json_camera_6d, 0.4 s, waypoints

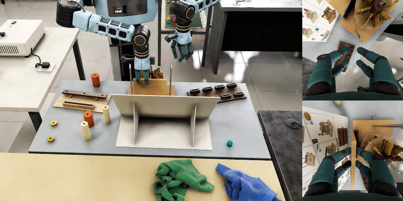R -36 -88 1250, 1 76 66, 5 -65 75, 3, tips 19 -8 131, 19 12 131, -19 11 131, -19 -9 130. L 139 -203 1289, 2 76 65, -51 -56 65, 18, tips 18 18 131, 19 -17 131, -19 -17 131, -19 17 131. Base. Camera 1754, -1 -76 -65
{"right": {"position": [-0.036, -0.088, 1.250], "rotation": [-0.999, -0.021, 0.045, 0.048, -0.655, 0.754], "gripper": 0.003, "thumb": [0.019, -0.008, 0.131], "index": [0.019, 0.012, 0.131], "middle": [-0.019, 0.011, 0.131], "ring": [-0.019, -0.009, 0.130]}, "left": {"position": [0.139, -0.203, 1.289], "rotation": [-0.858, 0.347, -0.379, -0.513, -0.555, 0.655], "gripper": 0.018, "thumb": [0.018, 0.018, 0.131], "index": [0.019, -0.017, 0.131], "middle": [-0.019, -0.017, 0.131], "ring": [-0.019, 0.017, 0.131]}, "base": [0.000, 0.000, 0.000]}

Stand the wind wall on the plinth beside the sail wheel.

{"right": {"position": [-0.037, -0.089, 1.254], "rotation": [-0.999, -0.018, 0.037, 0.040, -0.662, 0.748], "gripper": 0.000, "thumb": [0.019, 0.013, 0.120], "index": [0.019, -0.022, 0.109], "middle": [-0.019, -0.021, 0.110], "ring": [-0.019, 0.022, 0.110]}, "left": {"position": [0.138, -0.203, 1.289], "rotation": [-0.858, 0.347, -0.378, -0.513, -0.555, 0.655], "gripper": 0.018, "thumb": [0.018, 0.018, 0.131], "index": [0.019, -0.017, 0.131], "middle": [-0.019, -0.018, 0.131], "ring": [-0.019, 0.017, 0.131]}, "base": [0.000, 0.000, 0.000]}
